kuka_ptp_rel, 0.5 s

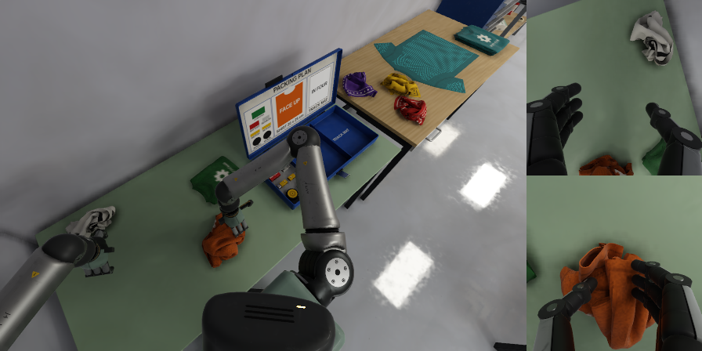R joints 113 37 -128 122 -61 4 -7, 436 -191 68, -1 0 -100, -100 5 1, 48, tips 0 -33 145, 23 32 147, 0 32 147, -23 32 147. L joints 124 38 -117 109 -73 2 -53, 591 227 227, 35 8 -93, 81 -52 25, 92, tips 0 55 145, 23 -54 147, 0 -54 147, -23 -54 147. Torso joints 702. Base. Camera 107 -30 1053, 38 -36 -85, -66 -75 3

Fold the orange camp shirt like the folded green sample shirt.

R: PTP_REL {A1 -2.92, A2 0.35, A3 1.21, A4 -0.90, A5 -0.67, A6 -1.92, A7 -0.78}
R: GRIP(48.3)
L: GRIP(92.4)
